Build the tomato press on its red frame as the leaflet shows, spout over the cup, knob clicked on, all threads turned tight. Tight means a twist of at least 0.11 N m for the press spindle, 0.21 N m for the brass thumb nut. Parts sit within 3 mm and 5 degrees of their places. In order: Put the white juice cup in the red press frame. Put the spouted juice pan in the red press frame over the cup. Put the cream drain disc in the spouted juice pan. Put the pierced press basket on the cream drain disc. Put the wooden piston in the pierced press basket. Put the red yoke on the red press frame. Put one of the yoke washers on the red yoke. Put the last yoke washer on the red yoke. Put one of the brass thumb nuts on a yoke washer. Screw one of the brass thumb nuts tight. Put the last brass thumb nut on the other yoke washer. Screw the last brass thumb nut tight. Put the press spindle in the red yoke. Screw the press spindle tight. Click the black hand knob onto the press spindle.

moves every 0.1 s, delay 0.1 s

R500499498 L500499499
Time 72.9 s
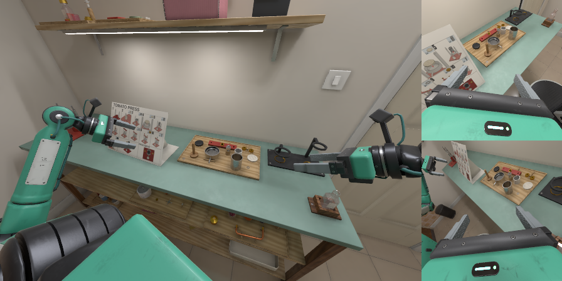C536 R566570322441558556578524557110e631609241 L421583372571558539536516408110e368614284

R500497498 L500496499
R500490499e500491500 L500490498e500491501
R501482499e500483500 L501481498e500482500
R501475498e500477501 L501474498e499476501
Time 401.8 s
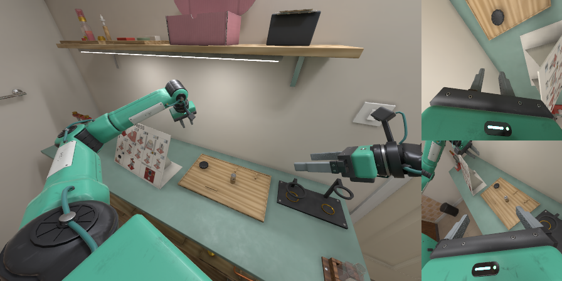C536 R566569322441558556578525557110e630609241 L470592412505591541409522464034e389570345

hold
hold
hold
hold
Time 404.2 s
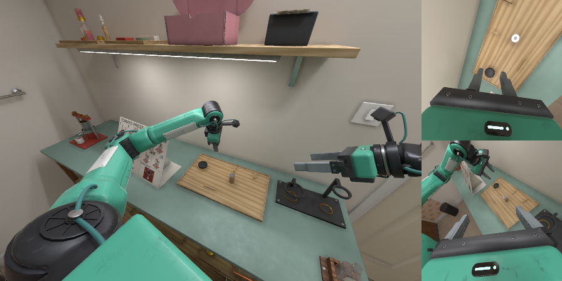C536 R566569322441558556578524557110e630608241 L511612387511597524485525404040e417587357

L519517486490484500500
L518517487490484501500e522506505
L518519487490484501500e521499506
L517519488491484502500
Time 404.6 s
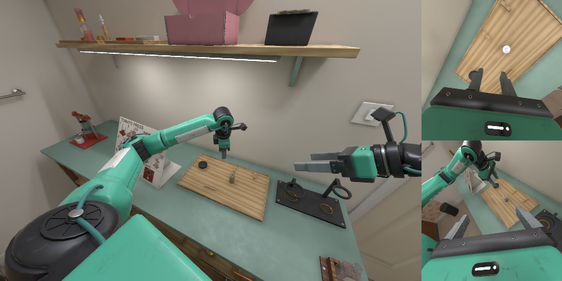C536 R566569322441558556578524557110e630608241 L518620382506599511508510401040e426590359

L517520488493483502500e522507503
L517521489494483502500e520503503
L516524490495483502500e518503502
L515525491496484502500
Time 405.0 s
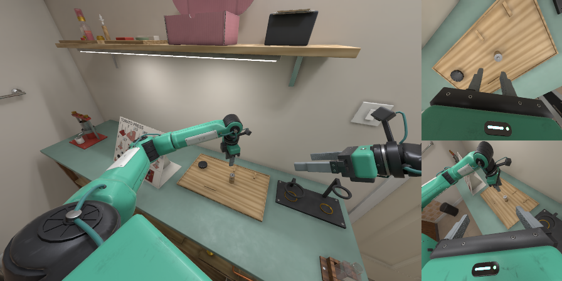C536 R566569322441558556578524557110e630609241 L525629378501600502532502405040e434592360

L512525492498489501500
L508523494499495500500
L504516496
L502508498
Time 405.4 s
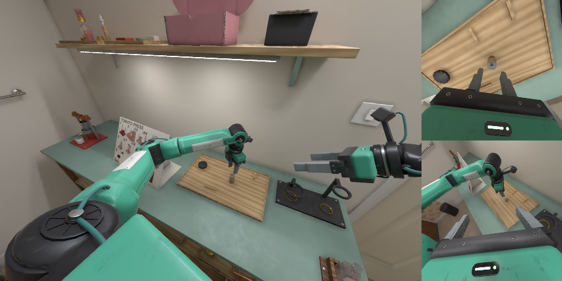C536 R566569322441558556578525557110e630609241 L529639375500600499542500409040e438596359

hold
hold
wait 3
L499499500
hold
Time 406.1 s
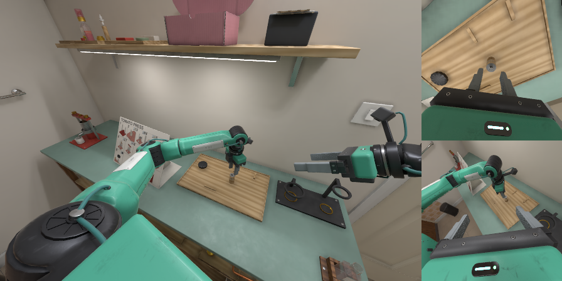C536 R566569322441558556578525557110e630609241 L529640375500600500542500409040e438596359

hold
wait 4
L499505499
L499511499
L500518499
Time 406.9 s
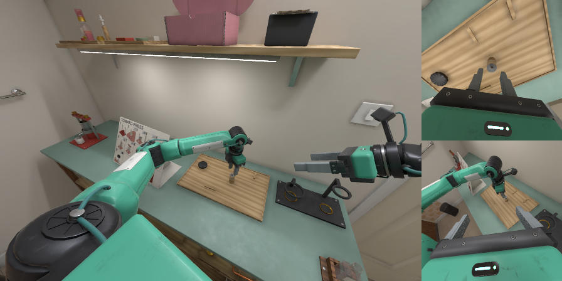C536 R566569322441558556578525557110e630609241 L529642376500600500542500409040e438597358

L500521499
L500519499
L500514500
L500507500
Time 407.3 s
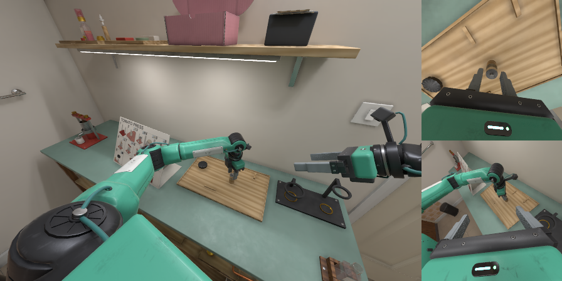C536 R566569322441558556578525557110e630609241 L529650376500600500542500409040e438600357

L500502499
hold
L500499498501500500477
hold
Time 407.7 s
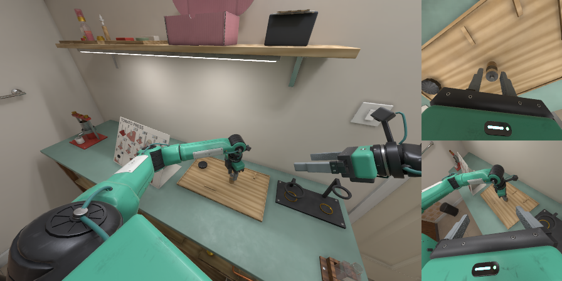C536 R566569322441558556578525557110e630609241 L529651376500600500542500409036e438601357

L499499499
hold
L499498500
L500491499
L500483499
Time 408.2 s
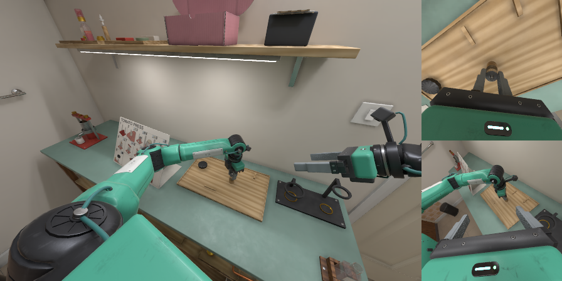C536 R566569322441558556578525557110e630609241 L529651376500600500542500409026e437600357

L500472499
L499465500500499500500
L493463503500496500500
L487466506500493500500
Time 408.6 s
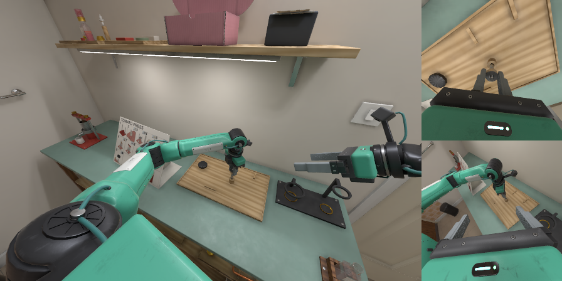C536 R566569322441558556578525557110e630609241 L529639376500600501543500410026e437595359

L480472510502488499500
L477476513504484497500
L476480514505483496500
L476481515506483495500
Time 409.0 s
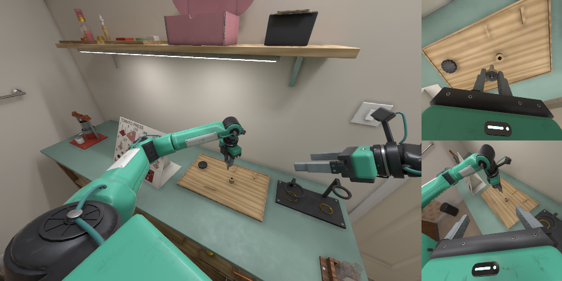C536 R566569322441558556578525557110e630609241 L521628381503600504559502419026e428591359

L477482514507483495500
L477482514508484495500
L477482514509484494500
L477482515509484494500
